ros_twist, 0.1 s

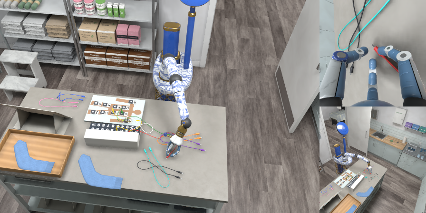R 814 80 37, 58 -38 -72, -61 39 -69, 24, tips 0 -20 147, 18 10 147, -17 10 147. Base. Camera 1872 105 1796, -64 -6 -76, -11 99 1

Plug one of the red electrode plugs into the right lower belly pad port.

twist: {linear: {x: 0.004, y: -0.007, z: -0.067}, angular: {x: 0.00, y: 0.00, z: 0.00}}
gripper: {position: 0.024}
thumb: {thumb_x: 0.000, thumb_y: 0.000, thumb_z: 0.000}
index: {index_x: 0.000, index_y: 0.000, index_z: 0.000}
middle: {middle_x: 0.000, middle_y: 0.000, middle_z: 0.000}
cmd_vel: {linear: {x: 0.000, y: 0.000}, angular: {z: 0.00}}
